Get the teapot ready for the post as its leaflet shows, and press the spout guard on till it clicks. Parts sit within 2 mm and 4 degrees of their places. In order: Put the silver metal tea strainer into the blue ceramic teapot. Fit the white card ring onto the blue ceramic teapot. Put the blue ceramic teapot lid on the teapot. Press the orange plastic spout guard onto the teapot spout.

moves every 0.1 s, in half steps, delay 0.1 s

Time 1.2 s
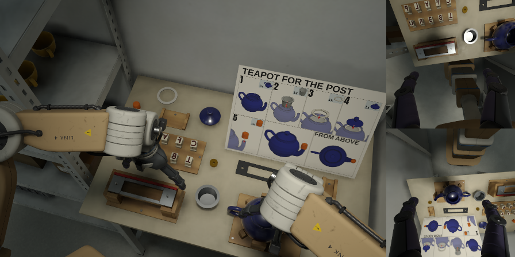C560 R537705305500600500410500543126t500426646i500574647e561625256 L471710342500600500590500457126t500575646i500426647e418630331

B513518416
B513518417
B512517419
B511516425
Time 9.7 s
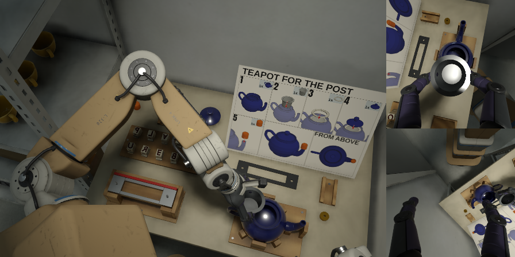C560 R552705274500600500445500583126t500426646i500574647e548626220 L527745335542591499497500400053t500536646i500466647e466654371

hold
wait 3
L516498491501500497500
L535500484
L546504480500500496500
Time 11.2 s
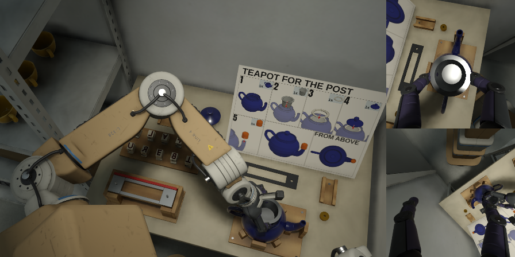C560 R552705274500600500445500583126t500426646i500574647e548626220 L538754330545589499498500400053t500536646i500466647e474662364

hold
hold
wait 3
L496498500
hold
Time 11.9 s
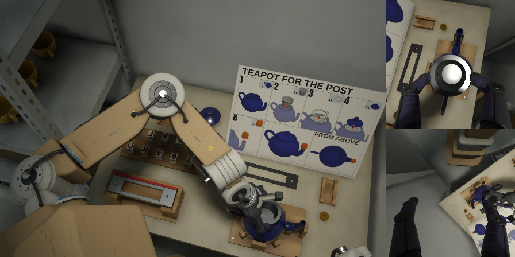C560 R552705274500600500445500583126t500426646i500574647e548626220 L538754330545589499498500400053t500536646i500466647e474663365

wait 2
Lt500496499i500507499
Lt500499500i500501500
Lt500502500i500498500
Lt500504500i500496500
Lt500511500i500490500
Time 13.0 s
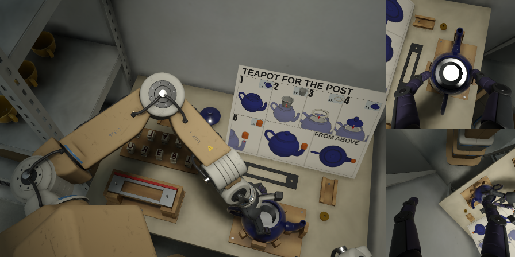C560 R552705274500600500445500583126t500426646i500574647e548626220 L538754330545589499498500400084t500551646i500450646e474663365

hold
Li500501500
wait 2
Lt500501501i500499501
Lt500507502i500493502
Lt500516502i500485502
Lt500520500i500480500
Lt500516498i500483498
Lt500509498
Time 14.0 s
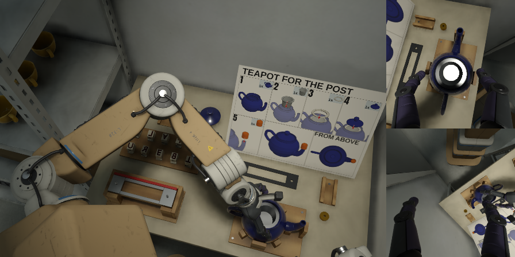C560 R552705274500600500445500583126t500426646i500574647e548626220 L538755330545589499498500400113t500566648i500435648e474663365

hold
Li500499500
hold
L497484503t500488500i500512500
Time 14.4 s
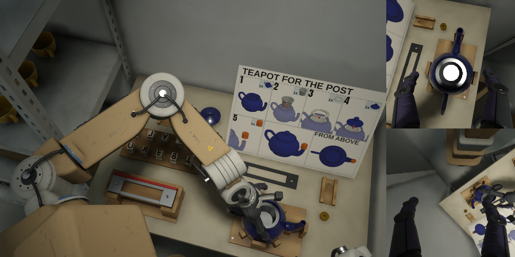C560 R552705274500600500445500583126t500426646i500574647e548626220 L538755330545589499498500400126t500575646i500426646e474663365

L494462507500496500500t500487500
L485446524500484509500t500489500i500511500e491456500
L474438553498464521500t500493500i500510500e489446496
L462448581495448528500t500494500i500511500
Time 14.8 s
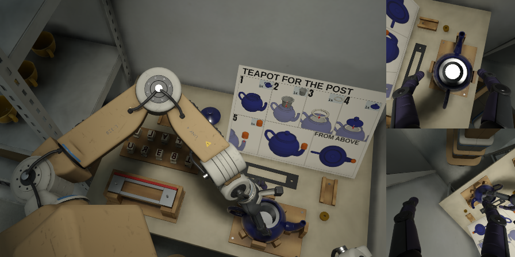C560 R552705274500600500445500583126t500426646i500574647e548625220 L537748333543590501502500400107t500562646i500438647e473658365

L453472600493444529500t500495500i500511500
L448490613491442528500t500494500i500511500
L446504614489446525500t500493500i500511496
L443512613489448520500t500492500i500511492
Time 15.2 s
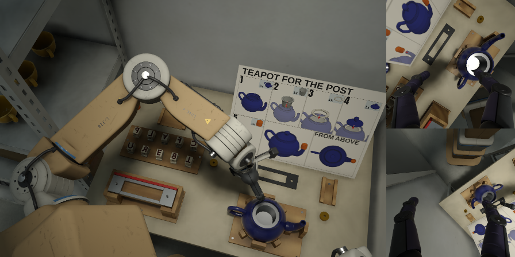C560 R552705274500600500445500583126t500426646i500574647e548625220 L527742353522597509540499408087t500555646i500451647e468652369

L441516614491452515500t500492500i500513485
L441518612492456512500t500492496i500511487
L439520608493460510500t500492493i500510492
L439520608495462504500t500492490i500510497
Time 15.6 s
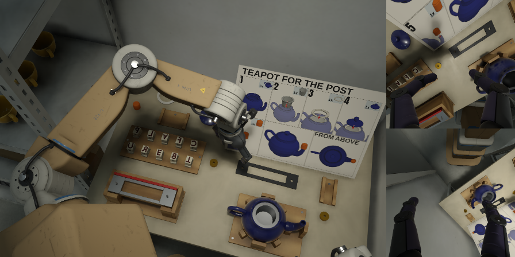C560 R552705274500600500445500583126t500426646i500574647e548625220 L516746377508599507569499428060t500544646i500468633e460656377

L438522607498464501500t500488487i500506499
L437524603503468501500t500490491i500505500
L435524604504472500500t500492495i500505500
L434524602507476497500t500495498
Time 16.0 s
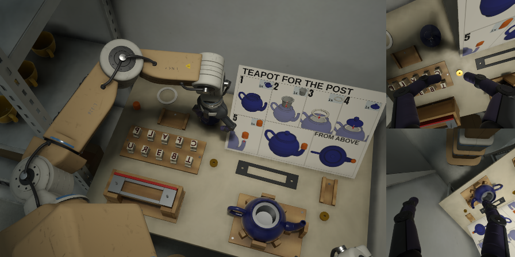C560 R552705274500600500445500583126t500426646i500574647e548625220 L502751400504600505586499449038t500531632i500476631e451660385

L432526603511478495500t500495499
L431530601513480494500t500496500
L433532596517484494500t500496500i500502499
L434540593521486493500t500495499i500505498
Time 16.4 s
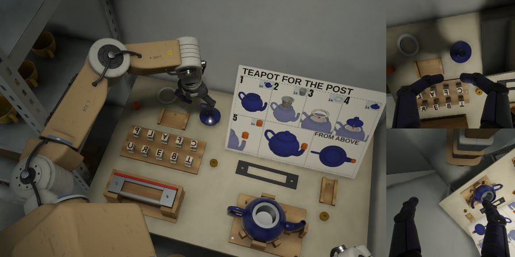C560 R552704274500600500445500583126t500426646i500574647e548625220 L489757423505599512593500464028t500524630i500480631e441665390

L438550591525490491500t500500499i500501500e459552516
L445560577527494492500t500499499i500503499e464558512
L453570562527496492500t500499501i500497501
L471566539525498491500
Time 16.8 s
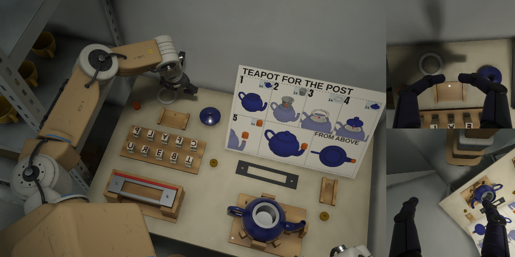C560 R552705274500600500445500583126t500426646i500574647e548625220 L475769443508596527596500471022t500522629i500483630e432675393

L486556517521500493500
L496534502514500496500
hold
L503500497
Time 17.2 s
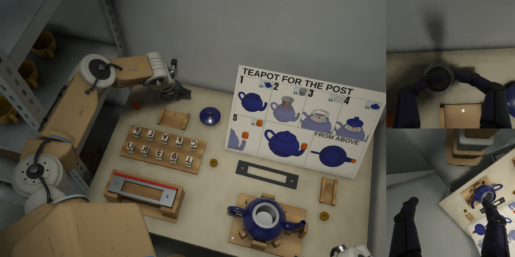C560 R552704274500600500445500583126t500426646i500574647e548625219 L471781449511591540596500473023t500520630i500480630e429683393

hold
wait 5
L500496496
L502494495
hold
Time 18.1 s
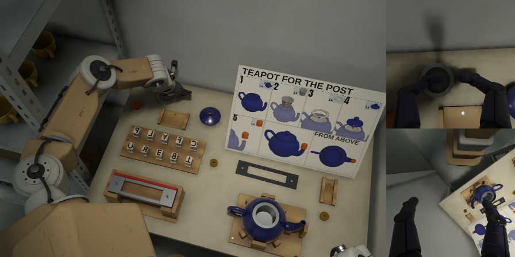C560 R552705274500600500445500583126t500426646i500574647e548625220 L472781449512591541596500472023t500520630i500480630e429683392

hold
hold
L500506491500502500500t500498499i500502499
L500516485t500496498i500505498
L499520487t500499500i500502500
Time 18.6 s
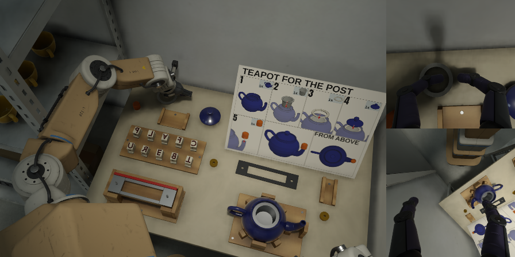C560 R552704274500600500445500583126t500426646i500574647e548625220 L472782449512591541596500472023t500520630i500480630e429683392

L499516494t500498499i500503499
L500508496t500501501i500500501
Li500499501
hold
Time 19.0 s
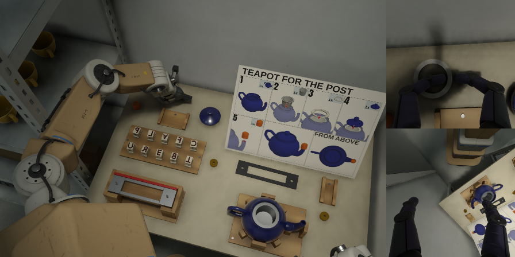C560 R552705274500600500445500583126t500426646i500574647e548625220 L472786447512591540596500472017t500517629i500484629e430686392

Lt500501501
Lt500496501i500504501
hold
Lt500496500i500505500
Lt500496500i500505500
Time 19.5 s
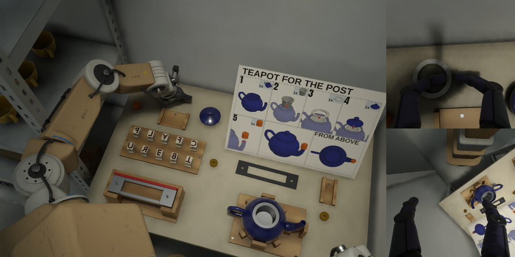C560 R552705274500600500445500583126t500426646i500574647e548625220 L472786447512591540596500472013t500515630i500485631e430686392

Li500505500
Lt500497500i500505500
Lt500497500i500505500
Lt500501500i500501500
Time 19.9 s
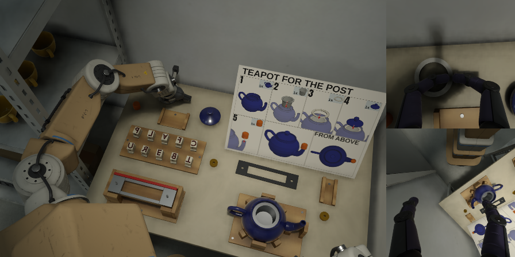C560 R552705274500600500445500583126t500426646i500574647e548625220 L472786447512591540596500472004t500511630i500491631e430686392

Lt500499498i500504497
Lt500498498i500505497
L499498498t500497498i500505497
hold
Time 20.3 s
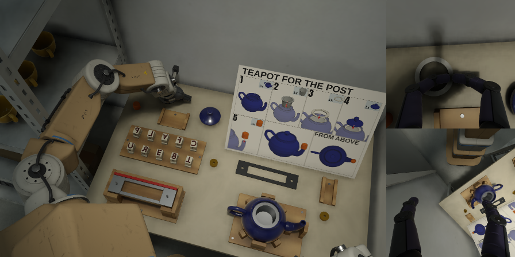C560 R552705274500600500445500583126t500426646i500574647e548625220 L472786447512591540596500472003t500511629i500491630e430686392

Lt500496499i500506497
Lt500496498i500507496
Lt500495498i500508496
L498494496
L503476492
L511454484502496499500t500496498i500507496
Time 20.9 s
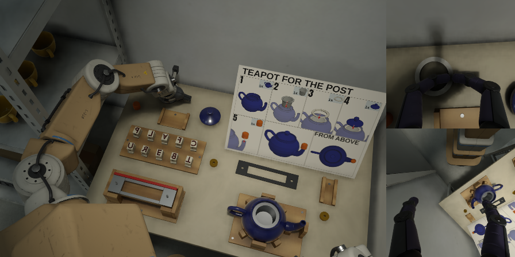C560 R552705274500600500445500583126t500426646i500574647e548625220 L472785447512591540596500472003t500511630i500491631e430686392

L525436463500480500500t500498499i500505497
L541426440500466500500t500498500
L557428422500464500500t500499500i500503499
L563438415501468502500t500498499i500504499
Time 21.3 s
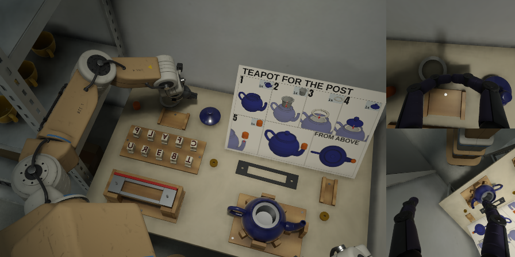C560 R552704274500600500445500583126t500426646i500574647e548625219 L479773438506590542599499487000t500509629i500495629e431679393

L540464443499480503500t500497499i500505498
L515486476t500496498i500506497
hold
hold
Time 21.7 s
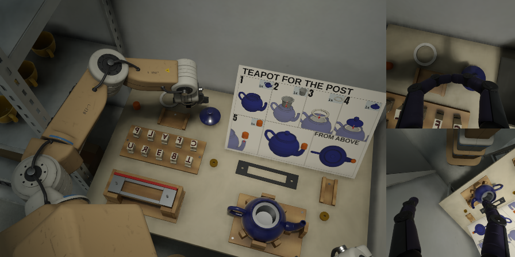C560 R552705274500600500445500583126t500426646i500574647e548625220 L486767429501591542600500499000t500508629i500496629e439676391

Lt500499500i500501500
Lt500499500
L498482496t500502500i500498500
L497464499t500507501i500492501
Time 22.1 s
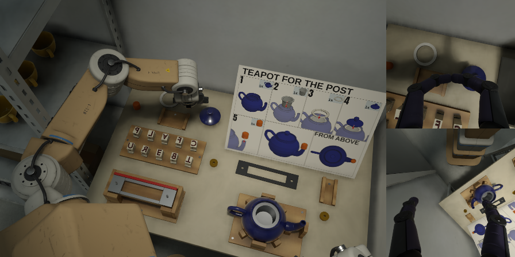C560 R552705274500600500445500583126t500426646i500574647e548625220 L486767429500591542600500499000t500509630i500495630e440676390

L490466513498504501500t500511501i500486501
L478486530494508501500t500510501i500487501
L466520546491510500500t500506500i500491500
L456552557494512501500i500496500
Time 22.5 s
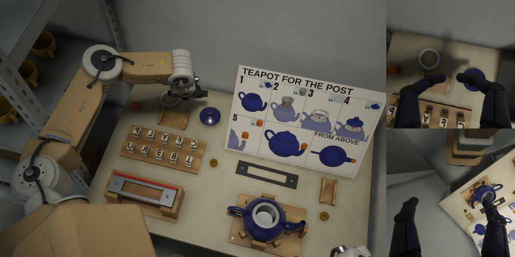C560 R552705274500600500445500583126t500426646i500574647e548625220 L483763434502592540600500495021t500520631i500482631e437673391

L458564552498512501500
L466564542502512499500
L478554523504508498500
L490542507504506498500
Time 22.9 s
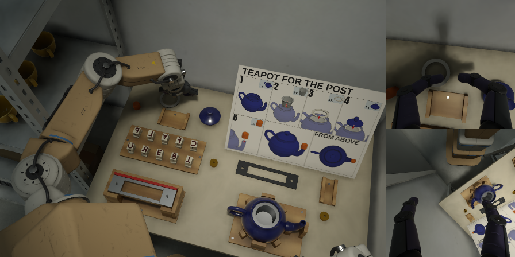C560 R552705274500600500445500583126t500426646i500574647e548625220 L475776444504593537599501487024t500521630i500480631e434680392

L497524499504504498500
hold
hold
hold
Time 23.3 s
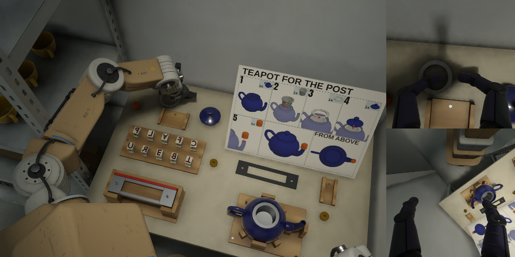C560 R552705274500600500445500583126t500426646i500574647e548625219 L475781445506592539599500485024t500521630i500480631e434684391

hold
L498496495
L496496495
hold
hold
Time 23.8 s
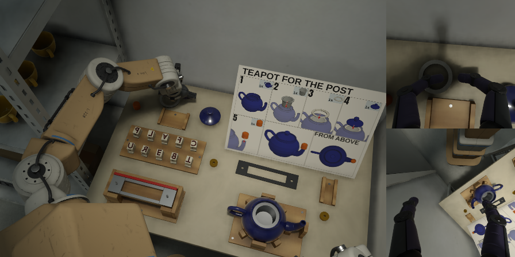C560 R552705274500600500445500583126t500426646i500574647e548625220 L474781445506592539599500485024t500521630i500480631e433684391

hold
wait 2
L499506498t500497499i500502499
L501518497t500494498i500506497
L500522496t500497499i500502499
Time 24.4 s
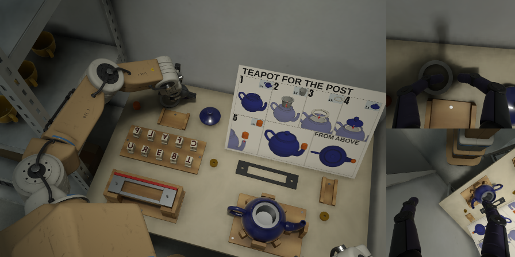C560 R552704274500600500445500583126t500426646i500574647e548625220 L474783445506592539599500485022t500519630i500481630e434685391

L500516496t500498499i500503499
L498508496t500497499i500505498
Lt500502501i500499501
Lt500503502i500498502
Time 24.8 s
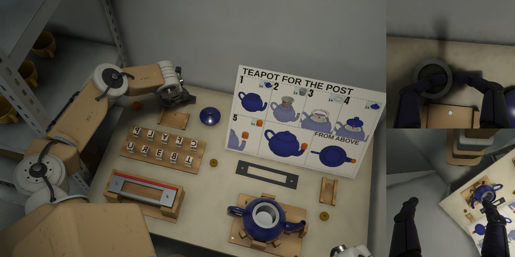C560 R552705274500600500445500583126t500426646i500574647e548625220 L475786445506592539599500485013t500515628i500486628e436688390

hold
Lt500497502i500503501
hold
Lt500496501i500504501
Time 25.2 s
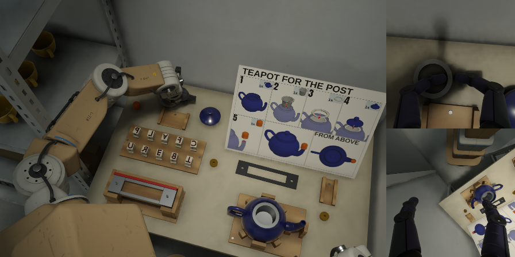C560 R552705274500600500445500583126t500426646i500574647e548625220 L475786445506592539599500485013t500515629i500485630e436688390

Lt500497501i500504501
Lt500497501i500504501
L497498497t500497501i500504501
Lt500497501i500505501
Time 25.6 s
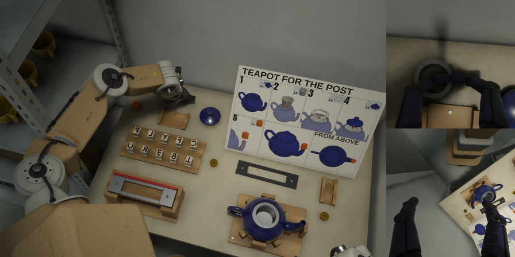C560 R552705274500600500445500583126t500426646i500574647e548625220 L475786445506592539599500485004t500511630i500490630e436688390

Lt500501500i500501500
Lt500500499i500503498
Lt500498498i500504497
hold
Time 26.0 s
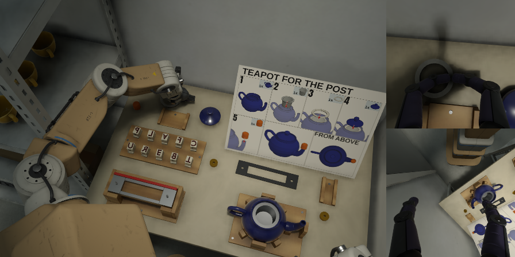C560 R552705274500600500445500583126t500426646i500574647e548625220 L475786445506592539599500485002t500511629i500492630e436688390

Li500504498
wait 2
L498494496
L498488496
L499482498t500497499i500505498
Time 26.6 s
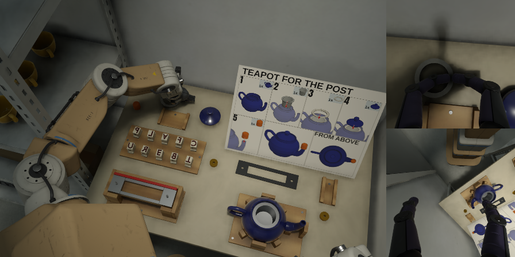C560 R552705274500600500445500583126t500426646i500574647e548625220 L474786445506592539599500485002t500511629i500492630e436688390

L498476496i500504498
L498474496t500498499i500503499
L500474496
L498476496
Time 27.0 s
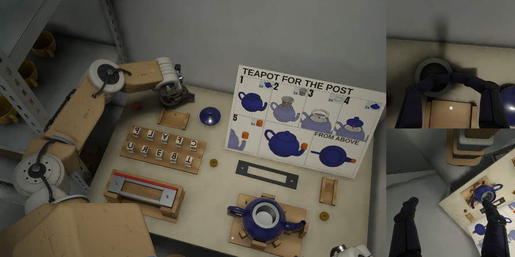C560 R552704274500600500445500583126t500426646i500574647e548625220 L474782445506592539599500485002t500510630i500492630e434685391

L498480496
L499486498
hold
hold
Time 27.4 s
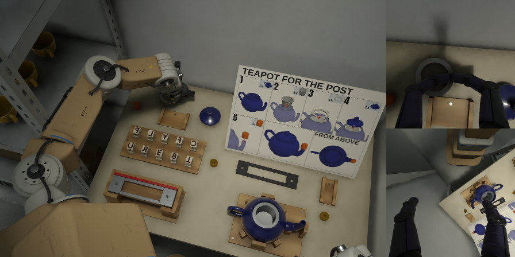C560 R552704274500600500445500583126t500426646i500574647e548625220 L475779445506592539599500485002t500510630i500492630e433683392

hold
L504474489
L513452479500498500500
L529440456500494500500t500497499i500504498
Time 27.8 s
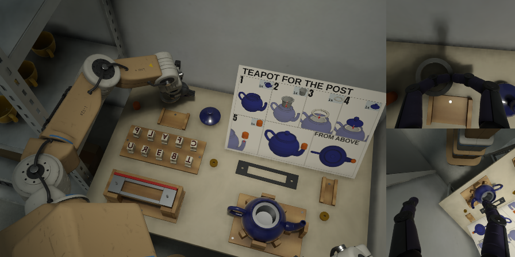C560 R552705274500600500445500583126t500426646i500574647e548625220 L475776444506592539599500485002t500510630i500492630e432682392

L549442432500492500500i500505497
L563452415500492500500t500496498i500506497
L569462405
L574472397498500501500t500495497i500507496
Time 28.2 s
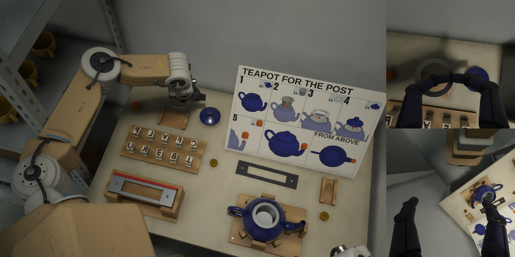C560 R552705274500600500445500583126t500426646i500574647e548625220 L486766430505592539599499490002t500510630i500492631e435676392

L572478397498504501500i500508496e573490472
L573480395498510501500e577490467
L573482393501516502500i500507496
L566484394501520502500t500496497i500506496e572486459
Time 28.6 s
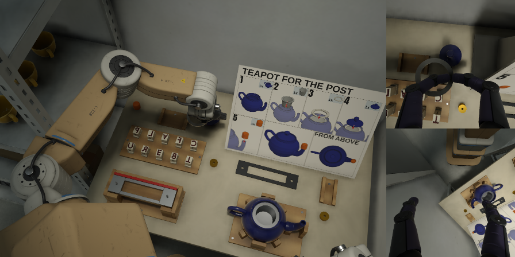C560 R552705274500600499445500583126t500426646i500574647e548625220 L502762409506592539599500485002t500510630i500492631e448673387

L566478394500524500500t500495497i500507496e569476458
L562482389498530501500t500497498i500505497e563482454
L558484389498534501500i500504498e558480452
L554480386500540500500e550472451
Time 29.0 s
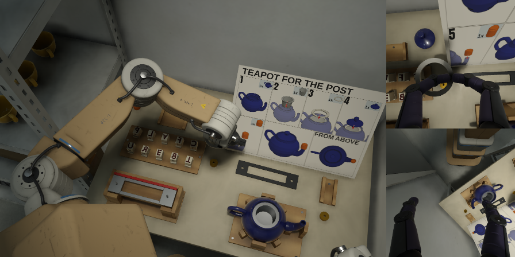C560 R552705274500600500445500583126t500426646i500574647e548625220 L516758386513592537594500466002t500510630i500492631e462669378

L550478386500544500500
L541480387498548501500
L540476384497556499500i500505497
L535478383499560498500
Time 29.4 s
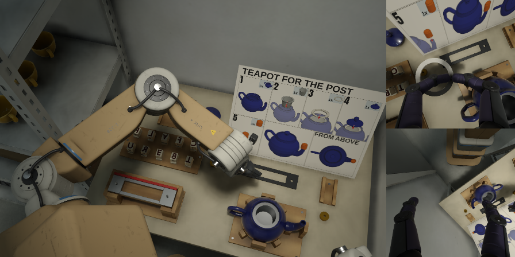C560 R552704274500600500445500583126t500426646i500574647e548626220 L526754362524592531578500437002t500510630i500492631e471664369

L535478383500564500500
L531484392500562500500t500496498i500506497
L526490407498558501500t500496497i500507496
L519500430497546499500i500506497
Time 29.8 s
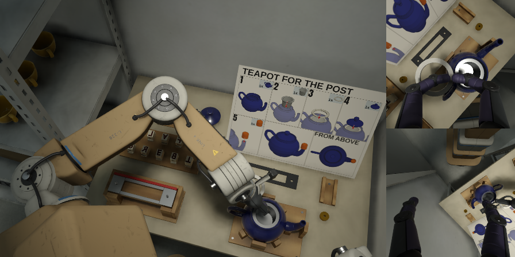C560 R552705274500600500445500583126t500426646i500574647e548626220 L534751338535592517542501409002t500510630i500492631e476662361

L512506458497532499500i500507496
L503506481499516498500t500495497
L498502495500506500500t500497498i500505497
Li500504498
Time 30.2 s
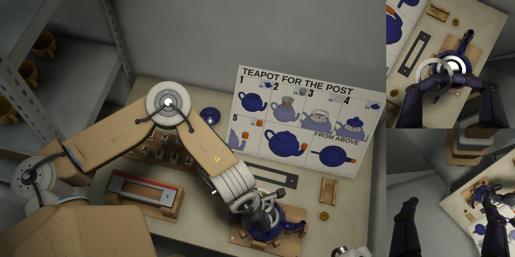C560 R552705274500600500445500583126t500426646i500574647e548626220 L537752330538592510523500403002t500510630i500492631e478663359

hold
hold
hold
L496498502
L497498503
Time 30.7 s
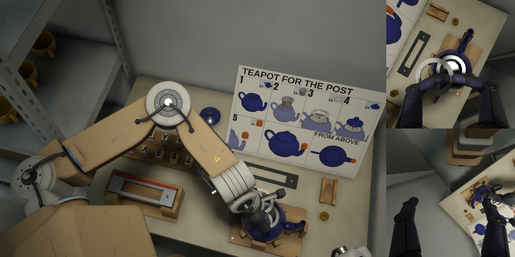C560 R552705274500600500445500583126t500426646i500574647e548626220 L537752330538592509523500403002t500510630i500492631e478663359

hold
L496498502
hold
hold
hold
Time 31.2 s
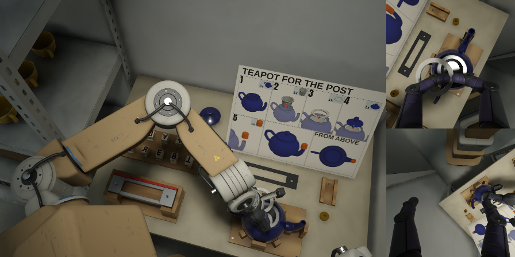C560 R552705274500600500445500583126t500426646i500574647e548626220 L536753330538592509523500403002t500510630i500492631e478663359

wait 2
L508498483491500500500
L518500466482500499500
L519504465482500499500
L514510472487500499500
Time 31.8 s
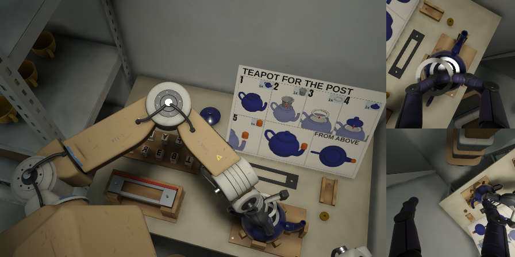C560 R552705274500600500445500583126t500426646i500574647e548626220 L539753326538593502523493403002t500510630i500492631e478664359

L507514481491500500500
L501518493
L497518499
L496516500
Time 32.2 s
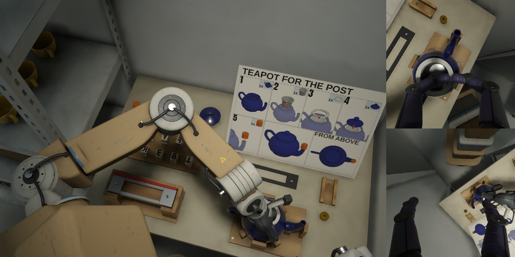C560 R552705274500600500445500583126t500426646i500574647e548626220 L541757323537593497523488404002t500510630i500492631e479668358

L496508500
L497502499
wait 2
Lt500498499i500503498
Lt500499500i500501500
Lt500501500i500499500
Lt500504500i500497500
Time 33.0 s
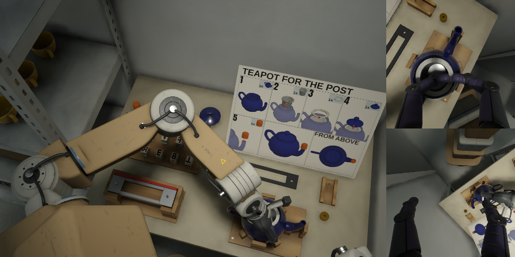C560 R552705274500600500445500583126t500426646i500574647e548626220 L541759323538593497523488404002t500510630i500492631e479670358

Lt500506500i500494500
Lt500507501i500493500
Lt500506501
Lt500504500
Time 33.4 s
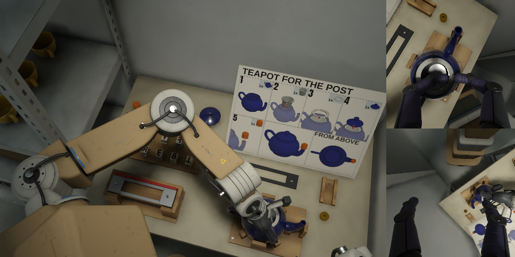C560 R552705274500600500445500583126t500426646i500574647e548626220 L541759323538593497523488404012t500515630i500487631e479670358

Lt500500499
Lt500498500
Lt500498500
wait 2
L496474502512500503500t500512502i500488500
